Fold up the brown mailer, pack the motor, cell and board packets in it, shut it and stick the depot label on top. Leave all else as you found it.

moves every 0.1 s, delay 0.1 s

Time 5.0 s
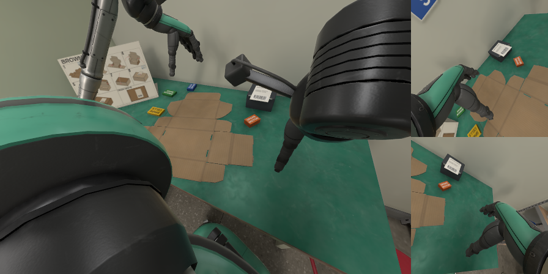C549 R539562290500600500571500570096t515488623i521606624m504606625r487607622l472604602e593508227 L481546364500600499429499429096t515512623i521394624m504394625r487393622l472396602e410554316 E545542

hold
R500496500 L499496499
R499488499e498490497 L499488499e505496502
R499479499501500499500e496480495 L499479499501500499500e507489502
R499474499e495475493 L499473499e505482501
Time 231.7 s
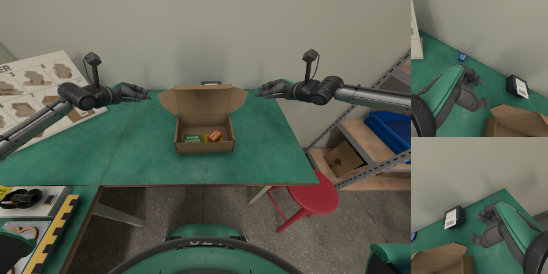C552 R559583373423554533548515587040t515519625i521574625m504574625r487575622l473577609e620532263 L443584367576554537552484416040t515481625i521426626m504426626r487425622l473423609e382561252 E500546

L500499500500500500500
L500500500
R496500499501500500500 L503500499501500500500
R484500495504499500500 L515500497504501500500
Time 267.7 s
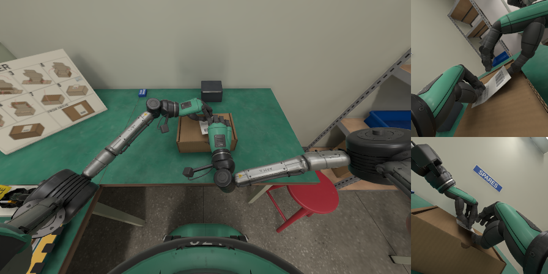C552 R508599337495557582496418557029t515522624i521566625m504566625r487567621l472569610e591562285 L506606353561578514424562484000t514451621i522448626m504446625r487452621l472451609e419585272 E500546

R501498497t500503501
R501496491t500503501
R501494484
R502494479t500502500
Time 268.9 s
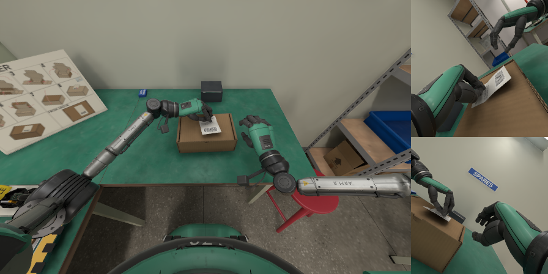C552 R539594333482557580487418556024t515527624i521566625m504566625r487567621l472569610e620546261 L506606354561578514424563484000t514451621i522448626m504446625r487452621l472451609e420585272 E500546

R540497517500494500500
R520500509
hold
hold
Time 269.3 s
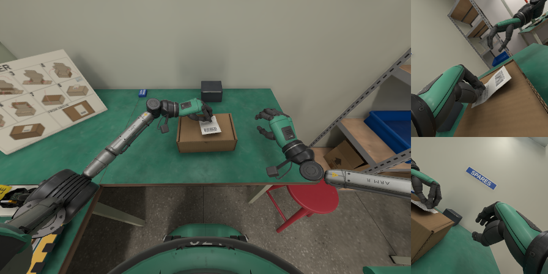C552 R552593338476557578483418555024t515527624i521566625m504566625r487567621l472569610e627541246 L506606354561578514424562484000t514451621i522448626m504446625r487452621l472451609e419585273 E500546

hold
hold
hold
R499501503
hold
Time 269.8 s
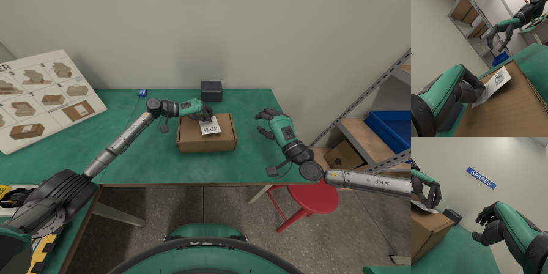C552 R552593338476557578483418555024t515527624i521566625m504566625r487567621l472569610e627541246 L506606354561578514424562484000t514451621i522448626m504446625r487452621l472451609e420585272 E500546

R500501502
hold
hold
L500494500
L499489496
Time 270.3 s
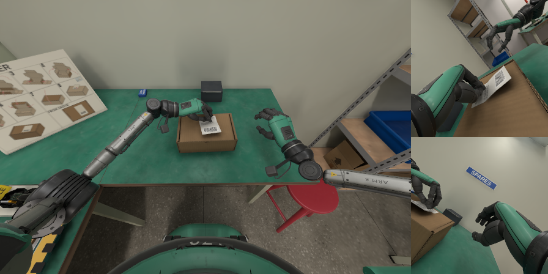C552 R552593338476557578483418555024t515527624i521566625m504566625r487567621l472569610e627541247 L506606353561578514423562484000t513451621i522448626m504446625r487452621l472451609e420585272 E500546

L498490486499501500500t503498500i499505498r500499500l501496500
L498496476499501500500t503495499i499505498m500502499
L498502479t503494499
L499509488500501501500t503493498i499506498
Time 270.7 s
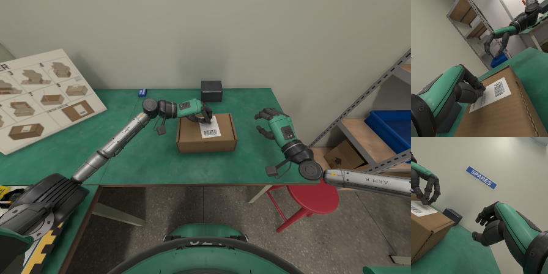C552 R552593338476557578483418555024t515527624i521566625m504566625r487567621l472569610e626541246 L505603346560579512423561483000t513455622i521450625m504448625r487451621l473448609e415585269 E500546

L500513496t504492497i499506497m500503498
L500513500t504491497i499507497
L499510500t503496499i499507497m500503499
L500507499t502502501i500508498m500502500l499502500
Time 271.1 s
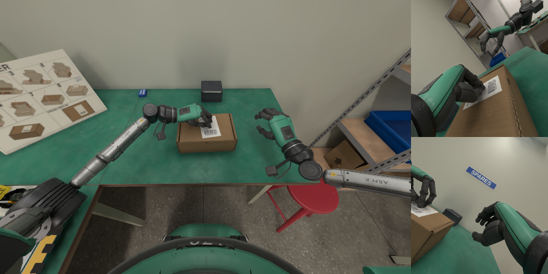C552 R552593338476557578483418555024t515527624i521566625m504566625r487567621l472569610e627541246 L505606345560579512423561484000t513450621i521447626m504446625r487451621l473447609e414586267 E500546

L501499498i499509497m501503499l500504500
L502492495t503502501i499510497
L502491484i498506498l500498500
L503495475t503497499m500503499
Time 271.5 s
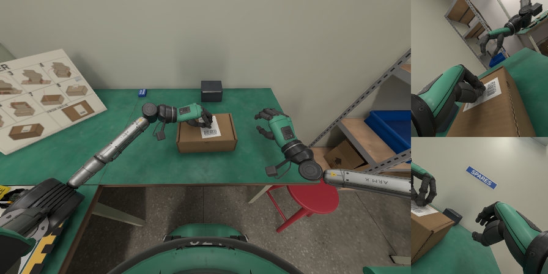C552 R552593338476557578483418555024t515527624i521566625m504566625r487567621l472569610e626541246 L505604343560579512422561484000t513454622i522450626m504447625r487451621l473451609e412586266 E500546

L502504478t503495499i499506498
L501509488t503494498i499507497
L501512495t503493497m500503498
L501512499t503492497i499508497m500504498
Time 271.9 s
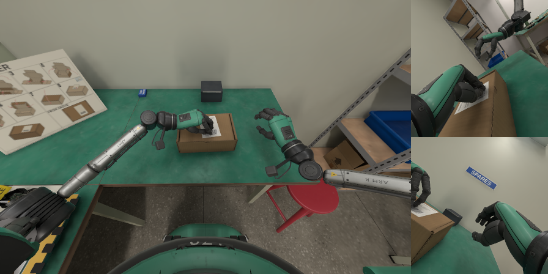C552 R552593338476557578483418555024t515527624i521566625m504566625r487567621l472569610e627541246 L506606335560579512422561484000t513452622i522449626m504447626r487451621l472447609e409587261 E500546

L501511500i499509496r501500500
L501510500t503499500m501504498l500504500
Lt503502501i499508497m501504499
hold
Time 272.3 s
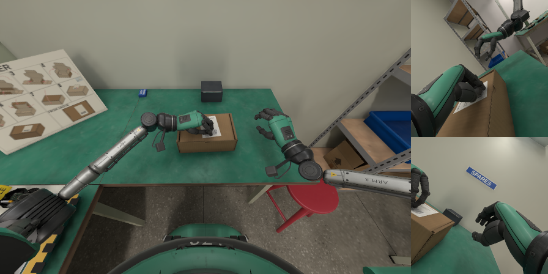C552 R552593338476557578483418555024t515527624i521566625m504566625r487567621l472569610e627541247 L506606336560579513423562485000t513450621i522448626m503445626r488450621l472449610e409587261 E500546

Rt500497500i500503500m500503500r500503500l500503500 L501507500t503503502r499499500l501501500
Rt500491500i500509500m500509500r500509500l500509500 L500497500t502510503i499501500m500498500r499493501l498494501
Rt500486500i500514500m500514500r500514500l501512500 L498485500t502523504i500487501m500486501r499484501l498482501
Rt500488500i500512500m500512500r500512500l501510500 L489473500t502531503i499476500m500481500r500474501l499475500
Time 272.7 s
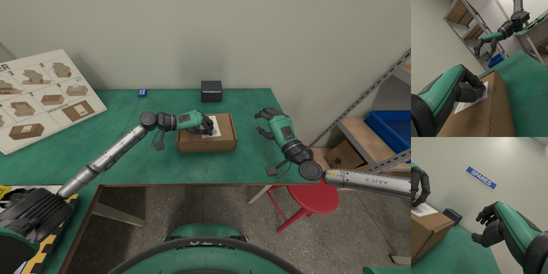C552 R552593338476557578483418555036t515522625i521572625m504572625r487573622l472575610e626541246 L505605335560579512422561484000t513454622i522448626m504444626r487446622l471448610e408587261 E500546

Rl500507499 L477469498500498500500t501524501m500486499r500481500l501481499e483490495
L464475496500496500500i499486499m500490499r501489499l501490499
Rl500502500 L455484494500494500500i499495499r500496499l502493499
L451488494500492500500
